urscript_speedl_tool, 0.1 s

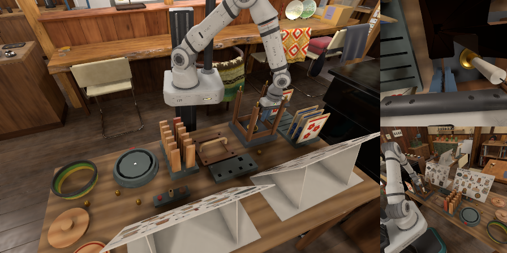R 371 627 752, -12 99 -4, -94 -12 -32, 5. Base. Camera 693, -1 67 74, 100 2 0

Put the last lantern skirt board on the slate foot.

speedl(in_tool([0.002, 0.002, 0.006, 0.00, 0.00, 0.00]), a=5)
rq_move(210)
set_base([0.000, 0.000, 0.00])
